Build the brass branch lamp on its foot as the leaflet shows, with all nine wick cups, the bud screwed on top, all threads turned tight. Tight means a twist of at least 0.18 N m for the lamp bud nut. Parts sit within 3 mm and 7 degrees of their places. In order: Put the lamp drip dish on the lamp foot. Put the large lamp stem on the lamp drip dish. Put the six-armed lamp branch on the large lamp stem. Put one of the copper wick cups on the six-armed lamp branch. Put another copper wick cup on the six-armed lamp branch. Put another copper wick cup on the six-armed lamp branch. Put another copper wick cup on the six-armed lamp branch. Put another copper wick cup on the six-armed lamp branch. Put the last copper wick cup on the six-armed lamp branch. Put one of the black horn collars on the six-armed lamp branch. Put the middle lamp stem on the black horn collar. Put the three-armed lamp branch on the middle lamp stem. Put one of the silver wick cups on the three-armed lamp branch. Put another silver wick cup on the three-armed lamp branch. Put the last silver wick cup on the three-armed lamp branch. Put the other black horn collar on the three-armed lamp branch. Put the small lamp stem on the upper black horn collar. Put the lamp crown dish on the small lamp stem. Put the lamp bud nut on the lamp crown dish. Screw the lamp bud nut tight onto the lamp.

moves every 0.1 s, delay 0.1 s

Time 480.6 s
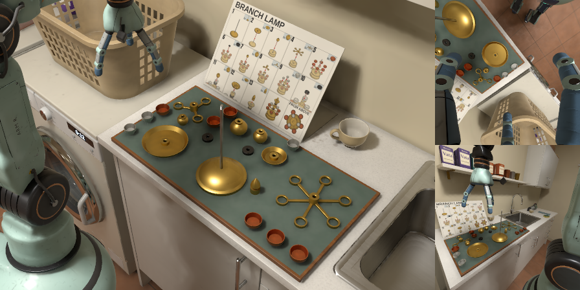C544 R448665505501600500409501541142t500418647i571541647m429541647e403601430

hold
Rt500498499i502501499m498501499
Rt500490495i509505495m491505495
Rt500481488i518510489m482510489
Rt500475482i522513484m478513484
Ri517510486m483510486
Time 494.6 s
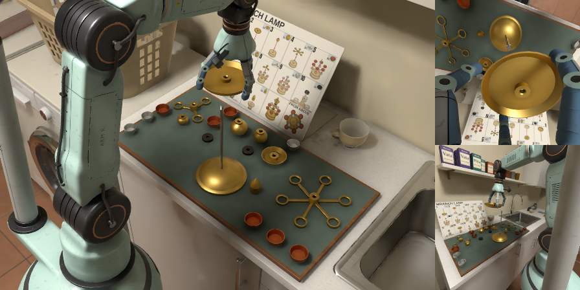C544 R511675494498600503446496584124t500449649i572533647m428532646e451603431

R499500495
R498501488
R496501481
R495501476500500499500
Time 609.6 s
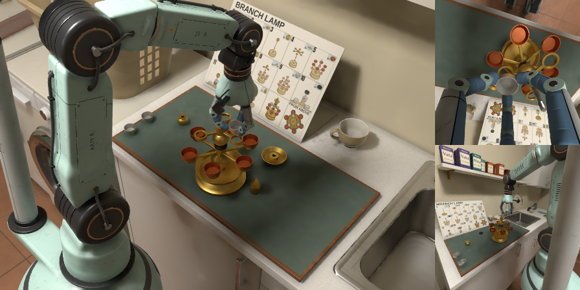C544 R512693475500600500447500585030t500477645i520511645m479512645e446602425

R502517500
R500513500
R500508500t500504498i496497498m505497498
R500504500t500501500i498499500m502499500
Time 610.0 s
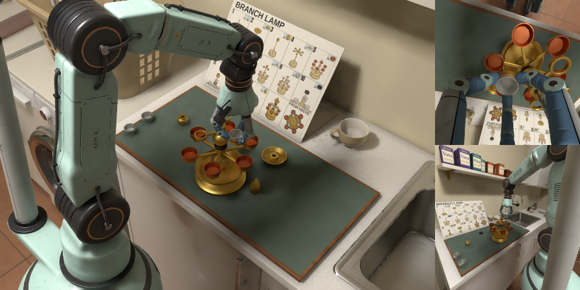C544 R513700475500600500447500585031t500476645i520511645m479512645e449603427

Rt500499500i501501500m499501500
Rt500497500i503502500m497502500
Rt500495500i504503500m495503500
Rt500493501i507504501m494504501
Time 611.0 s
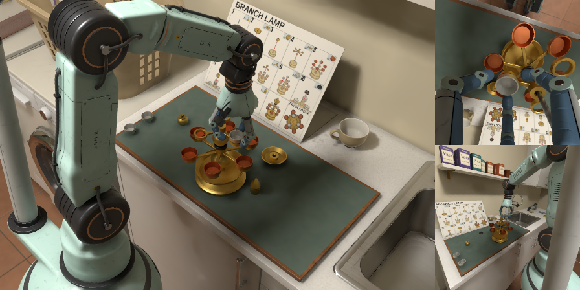C544 R513701475500600500447500585049t500467646i528516646m472516646e449603427

R496477497
R484471490
R471469483
R463470478
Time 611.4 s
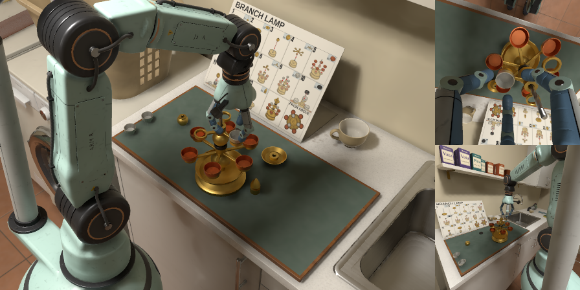C544 R508691472500600500447500585049t500467646i528516647m472516646e439601420

R459473476
R456477479
R454483486
R455497502
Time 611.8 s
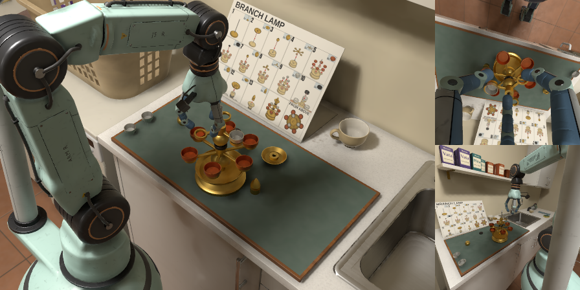C544 R492680463501600501448500585049t500467646i528516647m472516646e426602408

R458512518499500501500
R466523530
R472529536
R474531539
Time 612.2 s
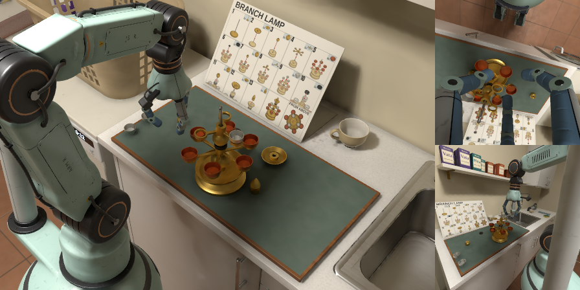C544 R474683469501600500448501585049t500467646i528516647m472516646e427603398

R474532539
R475532538
R475532538
R475532539
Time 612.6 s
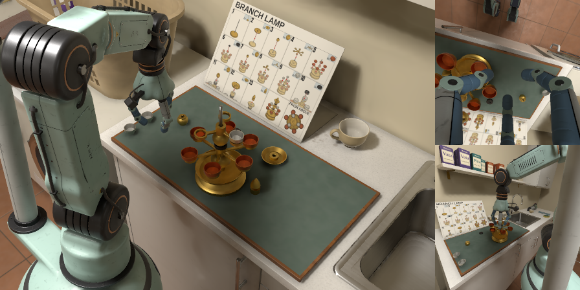C544 R463697486501600499448501585049t500467646i528516647m472516646e439601409

R475531539
R475531539
R475532539
R475532539
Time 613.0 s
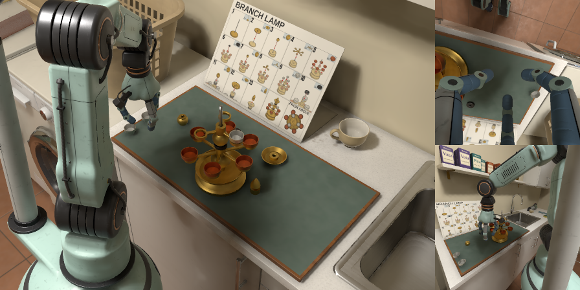C544 R453710503501600499447501585049t500467646i528516647m472516646e445602429

R475532539
R475532538
R476530536
R480525530500500500500
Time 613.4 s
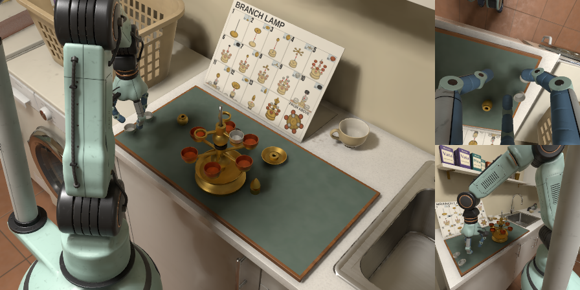C544 R442724519500600500447501585049t500467646i528516647m472516646e444608450

R486519522
R493510512
R498503504
hold
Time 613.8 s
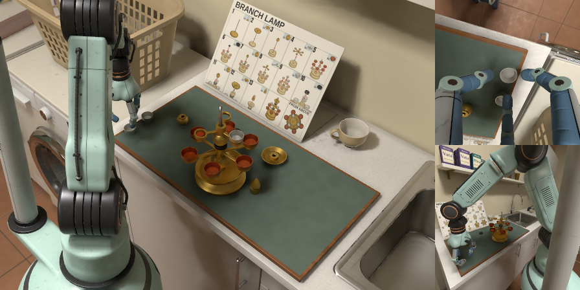C544 R435732529501600499448501585049t500467646i528516647m472516646e441614462

hold
R499507501
R499515503
R499519503
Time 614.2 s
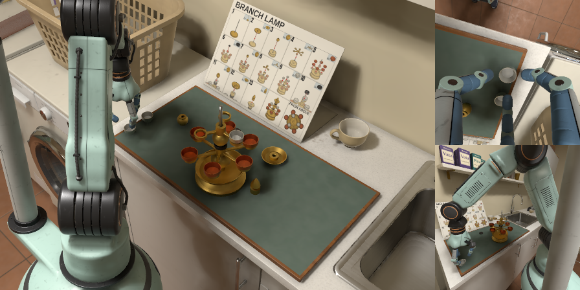C544 R435733529500600499448501585049t500467646i528516647m472516646e441614463

R499520501t500505500i495497500m505497500
R500516500t500511500i490494500m510494500
R500510500t500511500i490494500m510494500
R500504501t500501500i498499500m502499500
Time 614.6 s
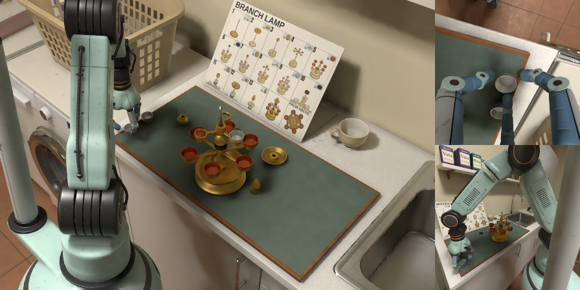C544 R435741530500600499447501585041t500471646i525514647m475514647e441618468

Rt500501499i498498498m504498498
R500501500t500504497i495497496m507495495
Rt500507497i492495496m509494496
R500499500t500508498m507494497
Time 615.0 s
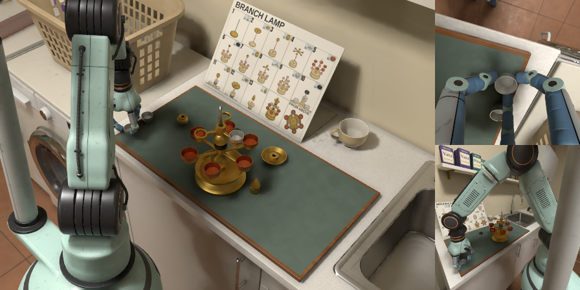C544 R435742530500600500447501585032t500474646i519511645m479513646e441618469

R500492500t500506499i496498499m505496499
R501484499m505495498
R508475492
R516469485i495497498m506494497
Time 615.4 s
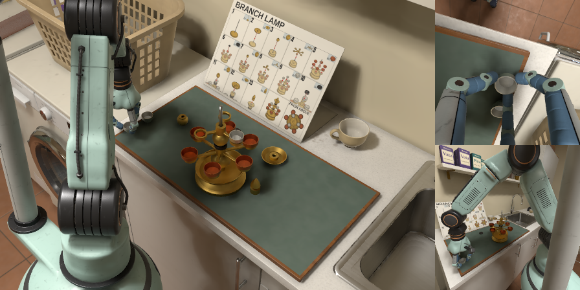C544 R435739530500600500447501585031t500475646i519511645m479513646e441617467

R523468478t500507497i494496498m507494497
R529470473500500500500t500508497i493495497m508493496
R530472472m509493496
R530472472t500508497
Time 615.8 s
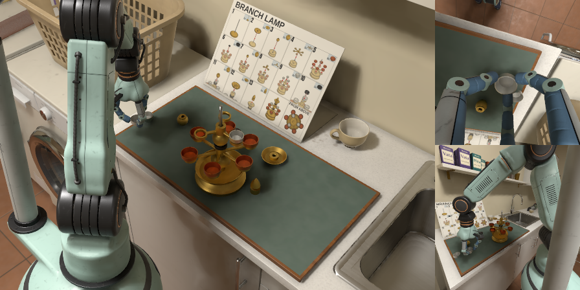C544 R446724520500600500447500585031t500475646i518511645m479513646e446607448

R530471473
R530472473
R530472473
R530472472
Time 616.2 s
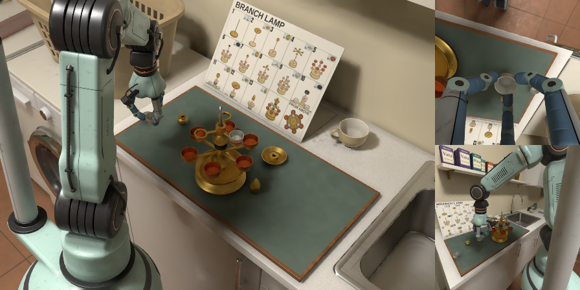C544 R460711507500600500447500585031t500475646i518511645m479513646e446603432

R530471472
R531471472
R532473472m508492496
R532475472
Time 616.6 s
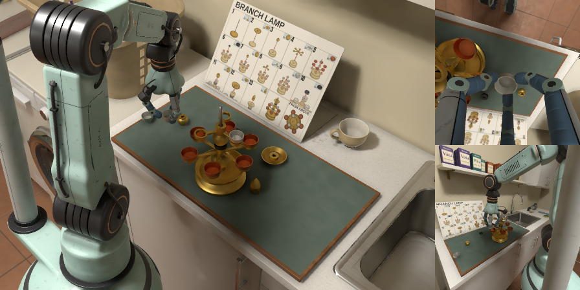C544 R471700496500600500448500585031t500475646i518511645m479513646e443601422

R532480472
R531485472
R525492478
R519497484
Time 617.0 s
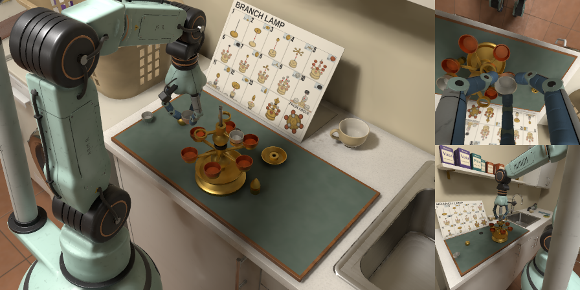C544 R486691482500600500448500585031t500475646i518511645m479512646e438601415

R510499492
hold
hold
hold
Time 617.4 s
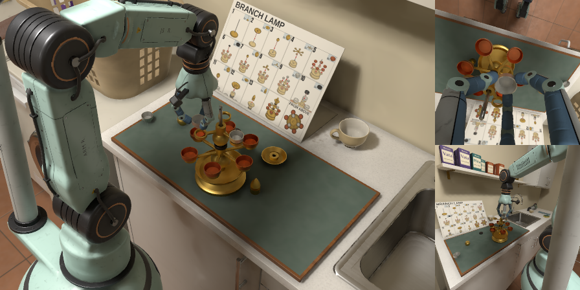C544 R490691479500600500448500585031t500475646i518511645m479512646e437601415

R502508502i494494497m508492496
R503515503
R502518502
R501517501
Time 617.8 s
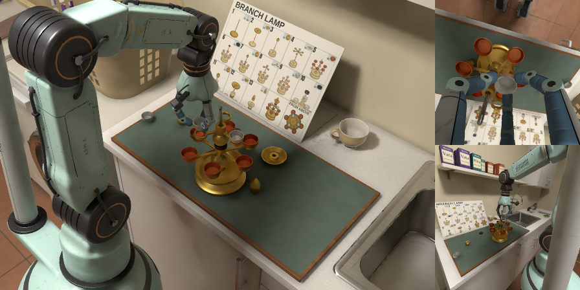C544 R490695480500600499448501585031t500475646i518510645m479512646e439601417

R501513500
R500509500t500507497i496496498m506494497
R500504499t500502499i499499499m502498499
R501501498t500499500i501501500m499501500
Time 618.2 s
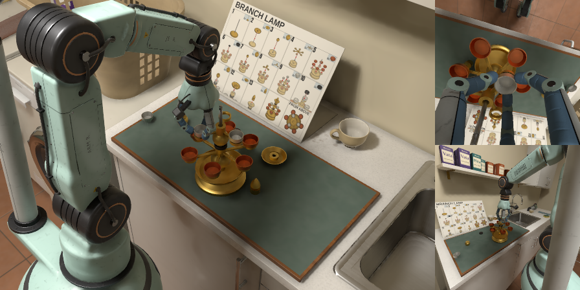C544 R491700480500600499448501585031t500475646i518510645m479512646e440601419

Rt500497500i503502500m497502500
Rt500495500i504502500m495502500
Rt500492500i508505500m493503500
Rt500495500i507504501
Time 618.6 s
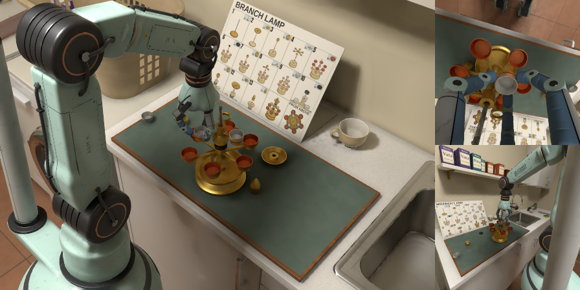C544 R491700480500600499448501585039t500471646i522512645m476514646e440601419

hold
R500498500
R499490501i501501500
R498481503i501501500
